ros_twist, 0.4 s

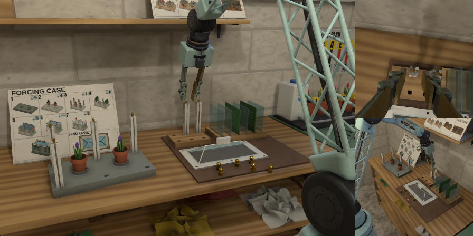R 673 -498 219, 26 -22 -94, -65 -76 0, 38. Camera 74 658 550, 47 -83 -32, -87 -49 1

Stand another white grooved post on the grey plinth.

twist: {linear: {x: 0.012, y: -0.007, z: -0.030}, angular: {x: 0.00, y: 0.00, z: 0.00}}
gripper: {position: 0.038}
